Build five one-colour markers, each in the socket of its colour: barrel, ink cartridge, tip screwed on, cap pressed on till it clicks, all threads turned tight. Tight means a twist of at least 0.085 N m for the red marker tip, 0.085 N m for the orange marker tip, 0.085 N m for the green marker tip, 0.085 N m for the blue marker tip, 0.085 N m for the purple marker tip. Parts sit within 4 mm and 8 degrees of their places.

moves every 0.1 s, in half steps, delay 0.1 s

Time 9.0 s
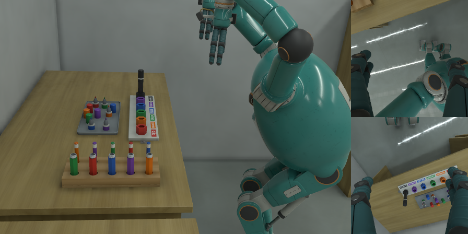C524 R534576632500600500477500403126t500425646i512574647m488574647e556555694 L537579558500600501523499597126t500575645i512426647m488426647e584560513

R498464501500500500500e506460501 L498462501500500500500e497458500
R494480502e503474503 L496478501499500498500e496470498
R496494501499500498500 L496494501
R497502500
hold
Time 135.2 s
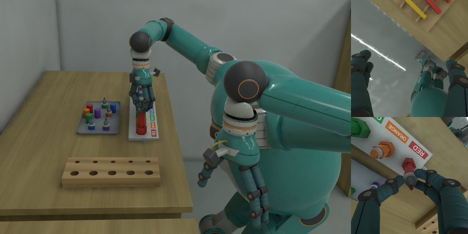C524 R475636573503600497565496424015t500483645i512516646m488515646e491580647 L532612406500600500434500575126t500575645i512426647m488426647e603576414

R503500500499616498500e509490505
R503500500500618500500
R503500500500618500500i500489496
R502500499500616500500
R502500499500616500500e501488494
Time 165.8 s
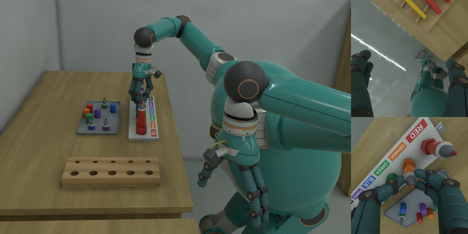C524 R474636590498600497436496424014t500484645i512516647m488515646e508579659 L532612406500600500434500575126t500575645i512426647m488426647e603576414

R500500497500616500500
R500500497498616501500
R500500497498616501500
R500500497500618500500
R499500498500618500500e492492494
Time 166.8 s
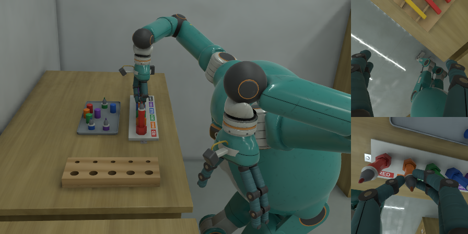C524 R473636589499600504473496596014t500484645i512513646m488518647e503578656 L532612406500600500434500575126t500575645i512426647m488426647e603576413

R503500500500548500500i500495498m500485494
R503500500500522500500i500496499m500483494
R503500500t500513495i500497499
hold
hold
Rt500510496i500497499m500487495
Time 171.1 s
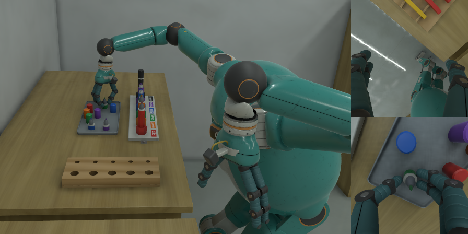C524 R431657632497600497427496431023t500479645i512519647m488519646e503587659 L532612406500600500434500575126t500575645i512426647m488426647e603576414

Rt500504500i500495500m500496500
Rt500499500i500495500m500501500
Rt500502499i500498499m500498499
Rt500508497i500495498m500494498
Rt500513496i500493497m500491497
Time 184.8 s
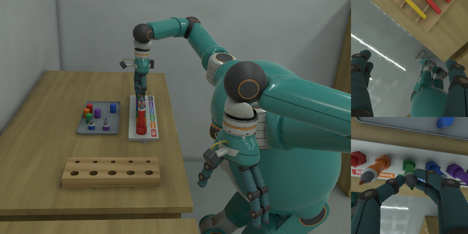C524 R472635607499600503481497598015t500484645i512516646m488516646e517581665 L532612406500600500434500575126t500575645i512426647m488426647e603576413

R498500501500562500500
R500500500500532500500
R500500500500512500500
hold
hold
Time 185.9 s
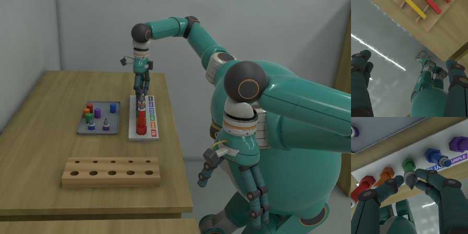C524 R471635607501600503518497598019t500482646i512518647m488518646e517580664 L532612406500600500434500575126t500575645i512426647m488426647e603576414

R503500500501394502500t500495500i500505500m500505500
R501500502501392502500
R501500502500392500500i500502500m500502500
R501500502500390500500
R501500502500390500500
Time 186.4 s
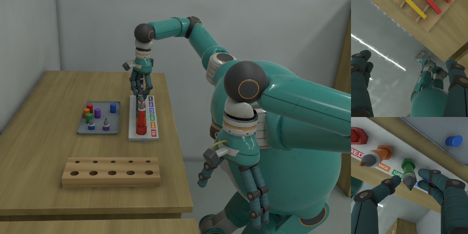C524 R472635607497600502428496569029t500476646i512523647m488523646e519581665 L532612406500600500434500575126t500575645i512426647m488426647e603576414

R501500502500390500500
R501500502500390500500
R500500503500390500500
R500500503502392499500
R498500501502390499500
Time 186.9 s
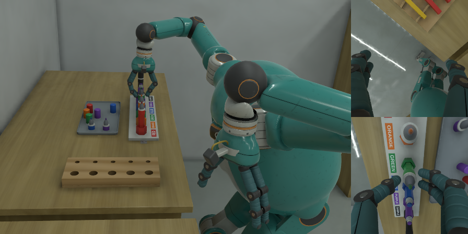C524 R472635607496600498404496474029t500476646i512523647m488523646e522581666 L532612406500600500434500575126t500575645i512426647m488426647e603576414

R498500501500390500500
R498502501500390500500
R498502501500390500500
R497500500500390500500
R498500501500392500500
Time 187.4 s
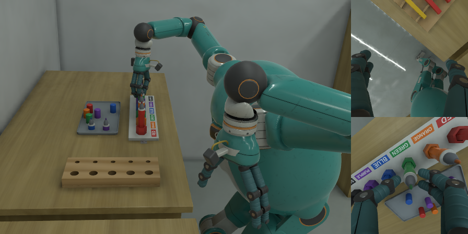C524 R472635608499600496472496404029t500476646i512523647m488523646e522581666 L532612406500600500434500575126t500575645i512426647m488426647e603576414

R498500501500390500500
R499500498500390500500
R499500498500392500500
R499500498500390500500e492496494
R499500498500394500500t500504500i500495500m500496500
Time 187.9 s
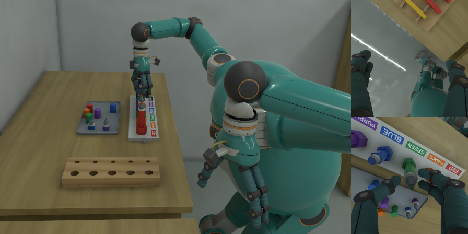C524 R471635608503600496567495426029t500476646i512523647m488523646e520581666 L532612406500600500434500575126t500575645i512426647m488426647e603576414

R499498498501416502500t500505500
R500500500500448500500t500505500i500495500m500495500
R500500500500474500500t500505500i500494500m500495500
Rt500505500i500495500m500495500
Rt500503500i500494500m500499500
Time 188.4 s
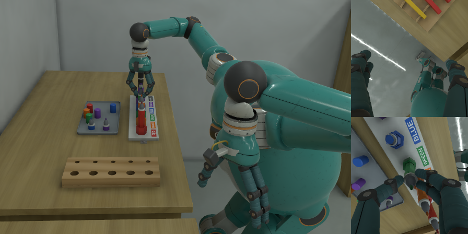C524 R471635607504600499596496472018t500482646i512517647m488518647e518581665 L532612406500600500434500575126t500575645i512426647m488426647e603576413

R500500500500506500500t500505498i500496498m500497499
R500502500500528500500t500509496i500493497m500494498
R500502500500556500500t500514494i500490495m500490496
R501500502500584500500
R501500502500604500500i500489496m500490496
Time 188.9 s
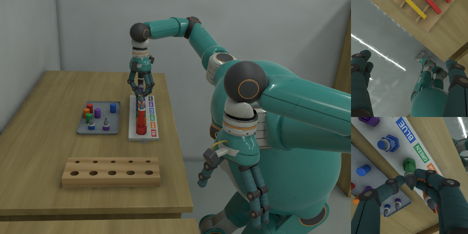C524 R471635607503600498584496445015t500484645i512516647m488517646e518581665 L532612406500600500434500575126t500575645i512426647m488426647e603576413

R501500502500612500500m500490497
R501500502498614501500
R501500502498614501500
R502500499500614500500
R502500499500614500500
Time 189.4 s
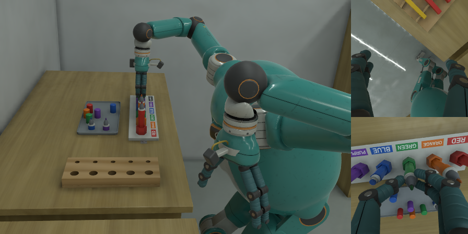C524 R472635608499600496494496400015t500484645i512516646m488516646e522581666 L532611406500600500434500575126t500575645i512426647m488426647e603576413

R502500499500614500500
R502500499500616500500
R500500497499616498500
R500500497499614498500
R500500497500614500500
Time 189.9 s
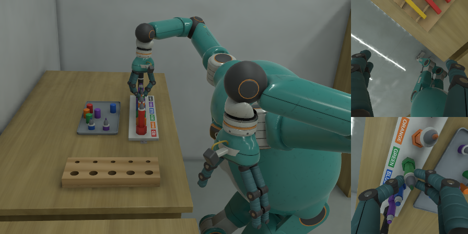C524 R472635607497600498410496457015t500484645i512516646m488516646e522581666 L532612406500600500434500575126t500575645i512426647m488426647e603576413

R500500497500614500500
R499500498500616500500
R499500498500614500500
R499500498501614502500e493494495
R497500500500614500500
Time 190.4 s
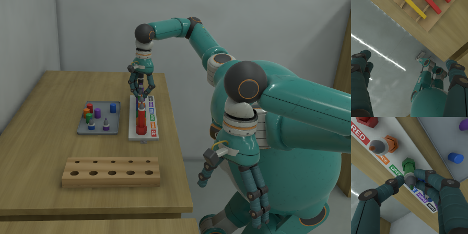C524 R472636607497600502419497558015t500484645i512516646m488516646e519581665 L532612406500600500434500575126t500575645i512426647m488426647e603576413

R497500500500620500500
R497502500500618500500
R499500498500610500500
R499500498500588500500
R498500501500564500500
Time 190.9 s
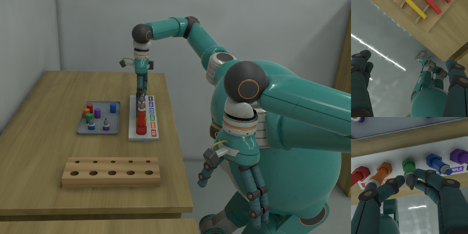C524 R472636607501600503515496599015t500484645i512516646m488516646e516581664 L532612406500600500434500575126t500575645i512426647m488426647e603576413

R498500501501534502500
hold
hold
R500500500500500500500t500510497i500492498m500493498
R500498500t500503499i500497499m500498499
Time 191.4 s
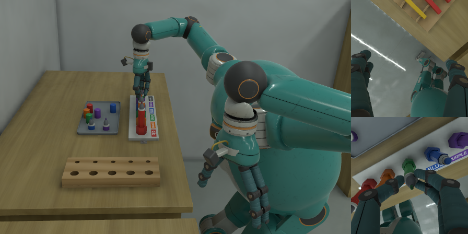C524 R471636607501600504530496595015t500484645i512516646m488516646e516581664 L532612406500600500434500575126t500575645i512426647m488426647e603576413

R500498500500492500500t500499500i500501500m500501500
R500500500500476500500t500498500i500502500m500502500
R500502500500442500500t500497500i500503500m500503500
R503500500500410500500t500496500i500504500m500504500
R503500500500394500500t500495500i500505500m500505500
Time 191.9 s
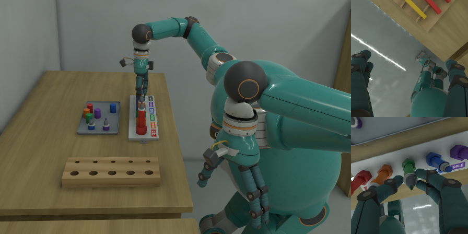C524 R471636607500600504500496600021t500480646i512518647m488519647e517581664 L532612406500600500434500575126t500575645i512426647m488426647e603576413

R503500500500390500500
R501500502500390500500m500502500
R501500502500392500500
R501500502500392500500
R501500502500390500500
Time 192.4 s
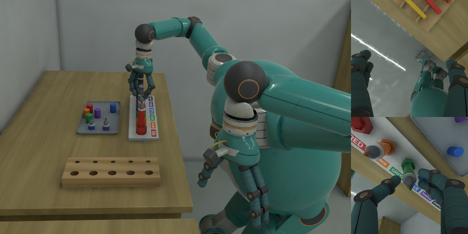C524 R472636607496600501410496543030t500476646i512523647m488523647e520581666 L532612406500600500434500575126t500575645i512426647m488426647e603576413

R500500503500390500500
R500500503502390499500
R500500503500390500500
R498500501500390500500
R498500501500390500500
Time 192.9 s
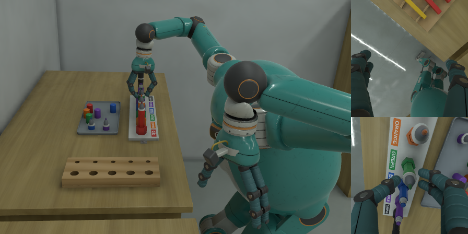C524 R472636608496600498411496454030t500476646i512523647m488523647e522581666 L532612406500600500434500575126t500575645i512426647m488426647e603576413

R498500501500390500500
R498500501500390500500
R498500501500390500500
R499500498500392500500
R499502498501390502500
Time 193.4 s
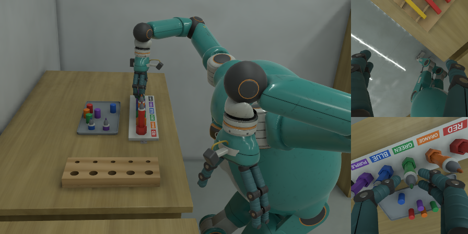C524 R472635608500600495493495400030t500476646i512523647m488523647e522581666 L532612406500600500434500575126t500575645i512426647m488426647e603576413

R497502500501390502500
R497500500500390500500
R499500498500390500500
R499500498500396500500t500505500i500495500m500496500e491498495
R500500500500420500500t500506500i500494500m500495500
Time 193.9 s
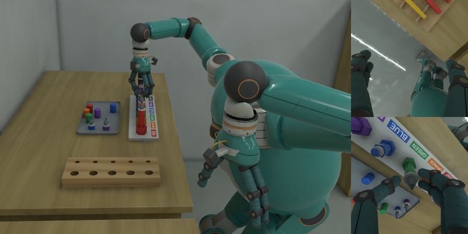C524 R471636607503600497581496442029t500476646i512523647m488523647e519582666 L532612406500600500434500575126t500575645i512426647m488426647e603576413

R500498500500448500500m500495500
R500500500500474500500t500506500i500494500m500495500
Rt500506500i500494500m500495500
Rt500502499i500498499m500499499
R500500500500504500500t500506497i500494497m500495498
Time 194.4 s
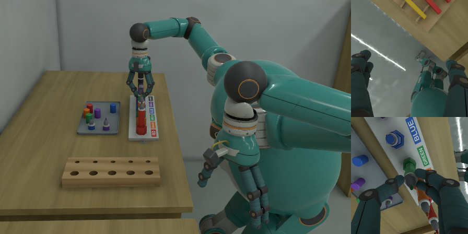C524 R471635607504600498596496472017t500483647i512517648m488517647e518581665 L532612406500600500434500575126t500575645i512426647m488426647e603575413

R500502500500528500500t500512494i500490495m500491496
R501500502500556500500t500516493i500488495m500488496
R501500502500586500500m500489496
R501500502500606500500
R501500502500614500500i500488496
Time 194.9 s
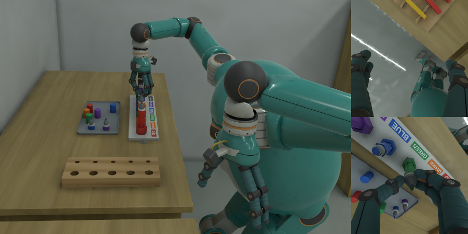C524 R471636608502600496563496423015t500484645i512516646m488516646e520581666 L532612406500600500434500575126t500575645i512426647m488426647e603575413

R501500502500616500500
R503500500500618500500
R502500499500616500500
R502500499500616500500
R502500499500616500500
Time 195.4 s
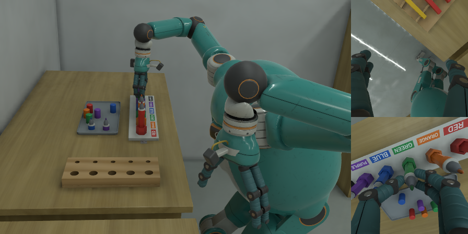C524 R472636608499600496472496404015t500484645i512516646m488516646e522581666 L532611406500600500434500575126t500575645i512426647m488426647e603575413

R502500499499616498500
R500500497498616501500
R500500497500618500500
R500500497500616500500
R499500498500616500500
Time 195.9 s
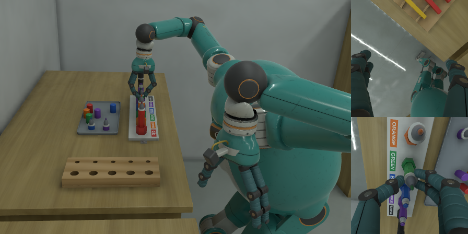C524 R472636607496600499402496481015t500484645i512516647m488516646e522581666 L532611406500600500434500575126t500575645i512426647m488426647e603575413

R499500498500616500500
R499500498500618500500e492496494
R499500498498618501500
R499500498498626501500
R497500500500620500500
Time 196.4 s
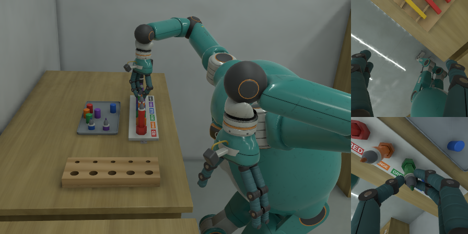C524 R472636607497600502447496585014t500484645i512514646m488517646e518581665 L532612406500600500434500575126t500575645i512426647m488426647e603575413

R498500501502616499500t500512495i500493497m500490497
R498500501500612500500t500513494i500493497m500489496
R501500502500582500500t500514494m500488496
R503500500500550500500i500496499m500485495
R503500500500524500500m500484494
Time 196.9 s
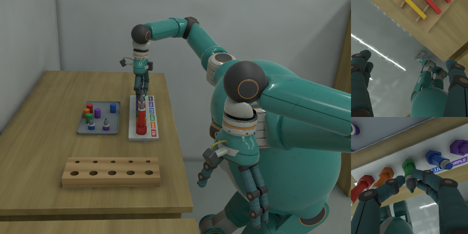C524 R471636607501600504526496596013t500484645i512511645m488519647e516581664 L532612406500600500434500575126t500575645i512426647m488426647e603575413

hold
R503500500
hold
Rt500510496i500498499m500487496
R503502500t500503499i500499500m500496499
Rt500499500i500501500m500501500
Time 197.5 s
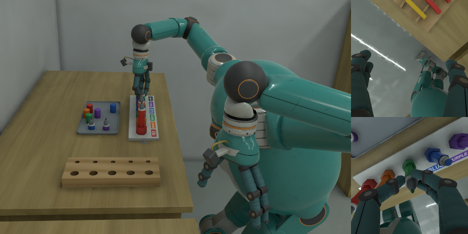C524 R471636607501600503530497595013t500484645i512510645m488519647e516581664 L532612406500600500434500575126t500575645i512426647m488426647e603575413

Rt500498500i500503500m500502500
R502500499t500497500i500504500m500503500
R502498499t500496500i500505501m500504500
R502492499500498500500t500494500i500511501
R496460498500488500500i500513501m500501499
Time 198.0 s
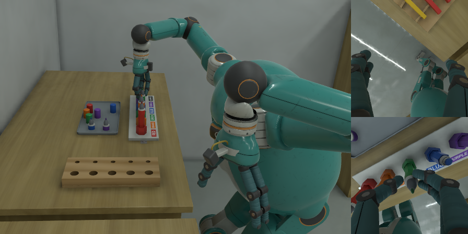C524 R471636607501600503529496596021t500480645i512514645m488523647e516581664 L532612406500600500434500575126t500575645i512426647m488426647e603575413

R489430493500476500500i500511501
R479432486500458500500i500504501e473486483
R469452481500440500500i500500501m500499500
R462474479500426500500i500498500
R461492478502418499500t500500501
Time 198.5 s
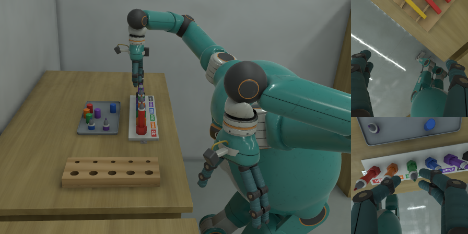C524 R466621604499600503492497600030t500476645i512524647m488523646e511579661 L532612406500600500434500575126t500575645i512426647m488426647e603576413

R460504476500416500500
R459514474500416500500
R460520476500416500500e468504480
R459524474501414502500
R460526476501416502500
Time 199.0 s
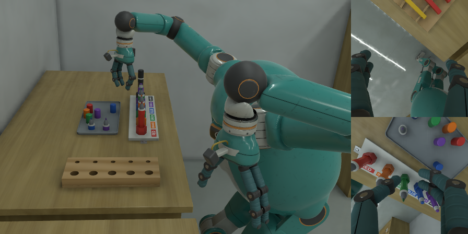C524 R454625596497600502419496558030t500476646i512523647m488523647e499580654 L532611406500600500434500575126t500575645i512426647m488426647e603576413

R460530476500416500500
R458532477500416500500
R458532477498416501500
R460532476498416501500e471514477
R460532476500414500500e474510477
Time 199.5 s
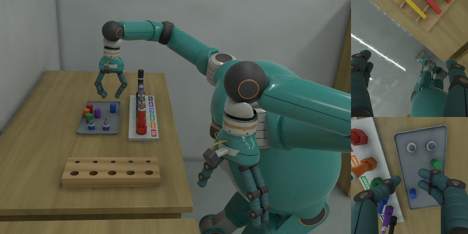C524 R444633590496600499400496491030t500476646i512523647m488523647e492584650 L532612406500600500434500575126t500575645i512426647m488426647e603576413

R460532476500414500500
R457532476500416500500
R458532477501416502500
R460530476501416502500
R466526481500430500500
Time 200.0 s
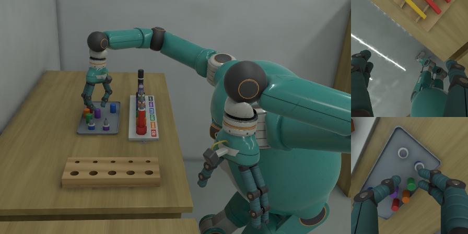C524 R431642583498600497443496418030t500476646i512523647m488523647e482591640 L532611406500600500434500575126t500575645i512426647m488426647e603576413

R475520485500446500500
R485512491498470501500
hold
hold
hold
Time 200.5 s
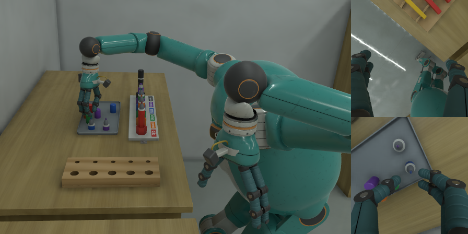C524 R428645581499600496465495406030t500476646i512523647m488523647e480593638 L532611406500600500434500575126t500575645i512426647m488426647e603576413

R503512497501500502500
R505526493503498500500
R505538496e497506500
R502544499
R500540500
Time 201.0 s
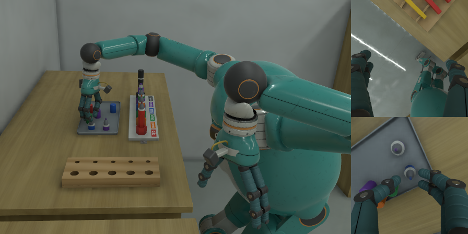C524 R429651580499600497466497406030t500476646i512523647m488523647e479594637 L532612406500600500434500575126t500575645i512426647m488426647e603576413

R500530500t500505500i500496500m500496500
R501520502t500506500i500495500m500495500
R500510500t500506500i500495500m500495500
Rt500506500i500495500m500495500
Rt500506500i500495500m500495500
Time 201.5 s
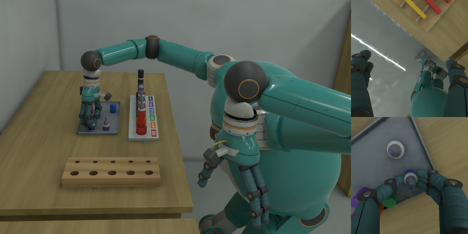C524 R429657580499600497466496406020t500482646i512519647m488519647e479597638 L532611406500600500434500575126t500575645i512426647m488426647e603576414

Rt500501500i500495500m500501500
Rt500504498i500498499m500497499
Rt500509496i500495498m500493498
Rt500513495i500492497m500490497
Rt500510496i500493497m500492497
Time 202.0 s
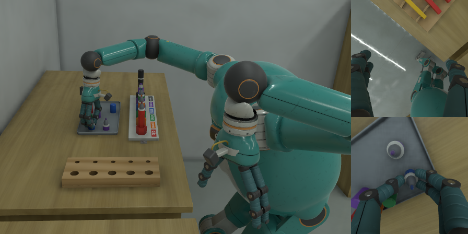C524 R429657580499600497466496406016t500484646i512517647m488517647e479597638 L532612406500600500434500575126t500575645i512426647m488426647e603576414

hold
Ri500492497m500492497
Rt500510496
R500496500
R501476502500498500500t500511496m500491497
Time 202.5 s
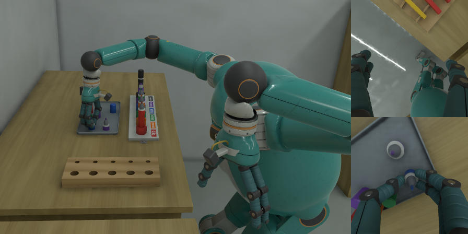C524 R429657580499600497466496406015t500484645i512517646m488517646e479597638 L532612406500600500434500575126t500575645i512426647m488426647e603576414

R507456505500490500500
R518448516500470500500
R533450527500450500500i500491497
R543450537500432500500t500512495
R548448543500422500500m500490497
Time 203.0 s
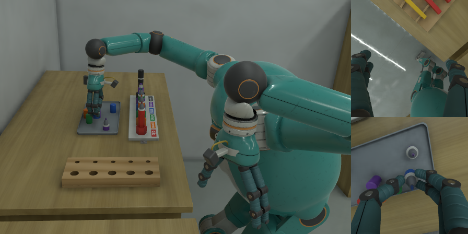C524 R434646584499600496493496400015t500484645i512517646m488517646e483593642 L532612406500600500434500575126t500575645i512426647m488426647e603576414

R549448545500420500500t500513495i500490497
R551450546500418500500e549474540
R549452545499418498500e548474536
R551452544499418498500m500489496
R551454544502418499500
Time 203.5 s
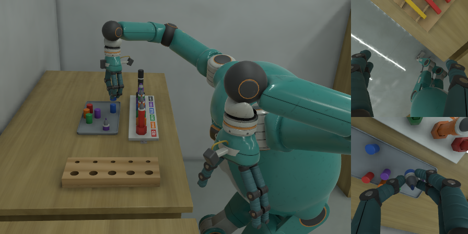C524 R447632597501600496564496423015t500485645i512517647m488517647e495587653 L532611406500600500434500575126t500575645i512426647m488426647e603576414

R551456546502418499500
R549460545500418500500
R551464544499418498500
R551470544499418498500
R548480543500420500500
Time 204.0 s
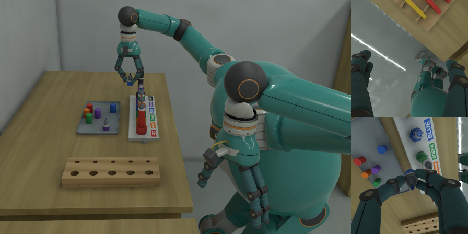C524 R461621609503600497599497490015t500485645i512517647m488517647e509583661 L532612406500600500434500575126t500575645i512426647m488426647e603576414

R547500542500424500500
R542520538500432497500
R529542526500452497500
R516554513500472500500
R507536505500488500500
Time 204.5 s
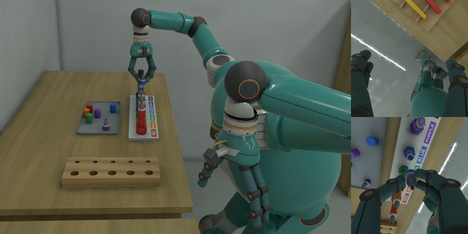C524 R472625618505600500589496546015t500485645i512517647m488517647e524581667 L532611406500600500434500575126t500575645i512426647m488426647e603576414

R503512503500496500500
hold
hold
R490504513500498500500
R483508524502496499500
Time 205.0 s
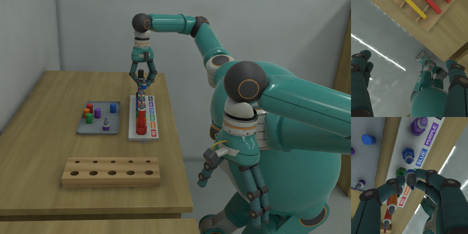C524 R472629620504600500587496550015t500485645i512517647m488517647e526580667 L532612406500600500434500575126t500575645i512426647m488426647e603576414

R486508524
R490508519
R495510509501498502500
R498514501
R500516500
